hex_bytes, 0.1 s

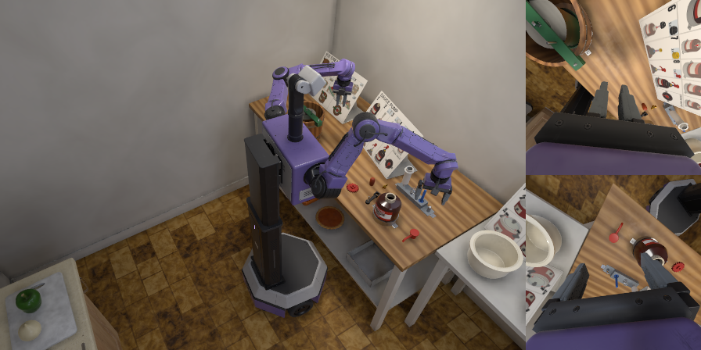R 643 1240 1011, 0 100 0, -95 0 30, 94. L 364 1219 1662, 0 100 0, 95 0 -30, 22. Base. Camera 2335, -3 73 69, 100 4 0

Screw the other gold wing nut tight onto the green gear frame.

800800800800800800000800800800800800800C3B80080072F
